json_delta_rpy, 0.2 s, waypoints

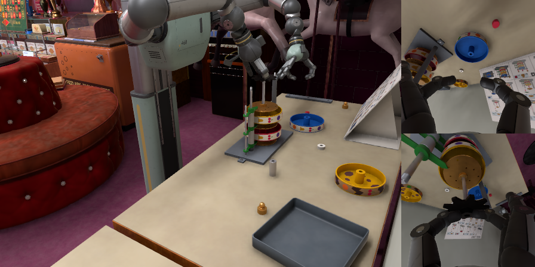R 469 -42 1064, 29 40 -87, -73 67 7, 17, tips 0 -20 129, 23 77 145, 0 15 131, -23 78 145. L 514 232 981, 32 -39 -86, 68 73 -8, 42, tips 0 31 129, 23 -102 129, 0 -29 130, -23 -99 132. Base. Camera 942 -1075 1385, -54 73 -43, 82 57 -6

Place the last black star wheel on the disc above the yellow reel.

{"right": {"position": {"x": 0.5, "y": 0.0, "z": -4.9}, "rotation": {"roll": 0.4, "pitch": 0.3, "yaw": 0.0}, "grip": 0.03, "thumb": {"thumb_x": 0.0, "thumb_y": 17.9, "thumb_z": -12.2}, "index": {"index_x": 0.0, "index_y": -0.1, "index_z": 0.1}, "middle": {"middle_x": 0.0, "middle_y": -27.9, "middle_z": -20.2}, "ring": {"ring_x": 0.0, "ring_y": -0.7, "ring_z": 0.5}}, "left": {"position": {"x": -0.1, "y": -0.2, "z": 0.0}, "rotation": {"roll": 0.2, "pitch": -0.1, "yaw": 0.2}, "thumb": {"thumb_x": 0.0, "thumb_y": 0.4, "thumb_z": -0.1}, "index": {"index_x": 0.0, "index_y": 0.3, "index_z": 0.0}, "middle": {"middle_x": 0.0, "middle_y": -0.9, "middle_z": 0.1}, "ring": {"ring_x": 0.0, "ring_y": -4.0, "ring_z": -3.8}}, "base": {"forward": 0.0, "left": 0.5, "turn_left": 0.0}}
